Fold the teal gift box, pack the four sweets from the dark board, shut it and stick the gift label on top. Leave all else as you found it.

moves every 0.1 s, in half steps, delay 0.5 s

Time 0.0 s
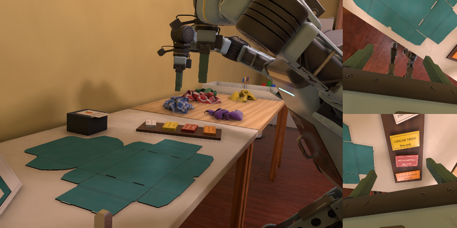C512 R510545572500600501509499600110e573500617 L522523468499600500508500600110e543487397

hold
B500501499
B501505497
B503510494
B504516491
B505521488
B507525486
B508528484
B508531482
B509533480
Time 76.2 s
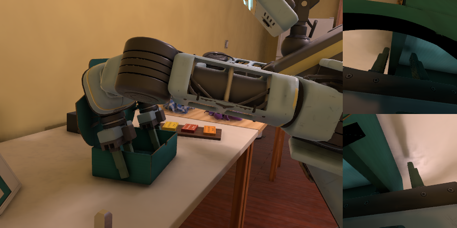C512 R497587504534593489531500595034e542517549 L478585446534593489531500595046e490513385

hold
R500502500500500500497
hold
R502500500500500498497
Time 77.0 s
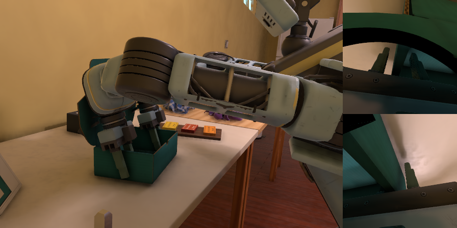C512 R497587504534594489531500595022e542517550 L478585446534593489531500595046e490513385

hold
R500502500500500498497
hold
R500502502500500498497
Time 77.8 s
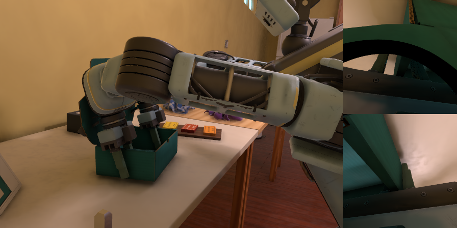C512 R497587504534594489531500595011e542516549 L478585446534593489531500595046e490513385

R478502518498506499495 L512500507500498500500
R483502515500504498495
R493502504500502500521 L502500501
hold
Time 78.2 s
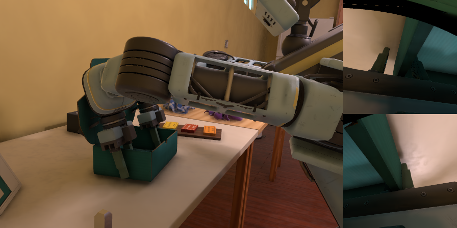C512 R497587504534594490531500595010e542516549 L478585446534593489531500595046e490513385

L500500500
hold
hold
hold
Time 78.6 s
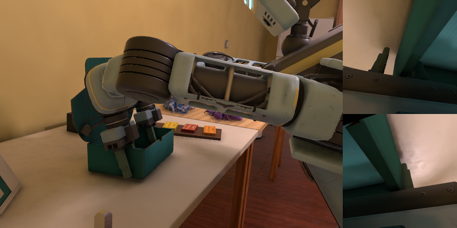C512 R494587507534593488533500594009e541517548 L479585446534593489530500595046e490512386

hold
hold
L502500500
hold
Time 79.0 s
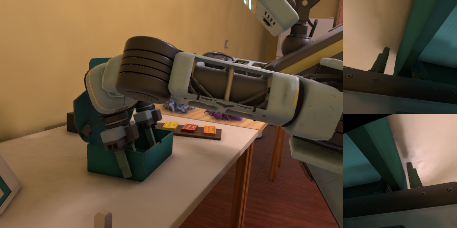C512 R493587507533594488533500594030e541517548 L479585446534593489530500595046e490512385

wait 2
R508502498500498500500 L499504502500500500484
R516504496 L499506502
R517502496500498500500 L499506502
R517494496501496504500 L499502502500502502500
R514470497504496509500 L499482502502502508500
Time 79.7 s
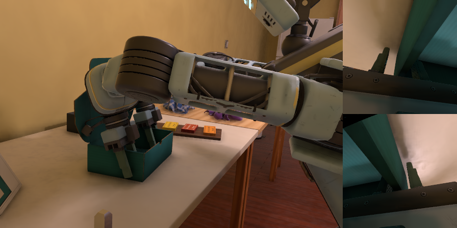C512 R493587507533593488533500594030e541518548 L480585446534593489530500595046e490512385

R508442500506500517500e523450519 L498456500504500516500
R505422505508502523500e530436521 L497428497507500521500
R504416516511506526540e540438527 L496414493510500524500
R504436532510516524540e545452532 L488418476512498522500e521442443
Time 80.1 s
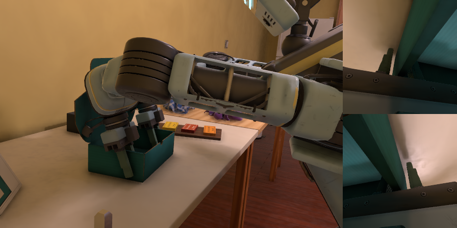C512 R495588506533594488533500595030e542517550 L479586447534593489530500595030e490513386

R504456549509524520536 L476426461513498519500
R506478565510528516500 L465440441516500515500
R508490574510532514500 L457450426517500510500
R507494577509536512500 L453454419516498508500
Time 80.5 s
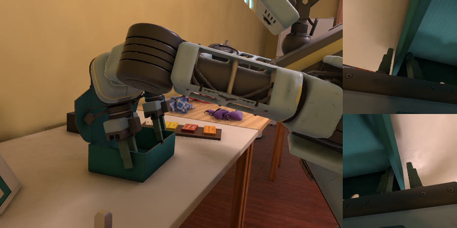C512 R498577506522597493532500595030e547508554 L479577447524597492531500595030e492506382

R509494576507536513500e549492533 L457458426516500506500e528500421
R518498574507534511500e552492535 L474474455509500504500e520498456
R529500569506534509500 L492492485
R542508564503538503500e558522541
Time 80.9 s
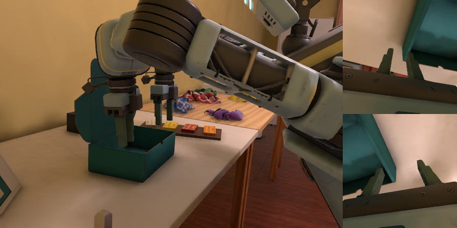C512 R499567516505600498546499589074e557500562 L474561439510600502531495595030e496497367

R556510558498538500500e564532544 L499500502
R565512554498538499500e570528540
R566512552498538499500
R566514552498538499500e572534532
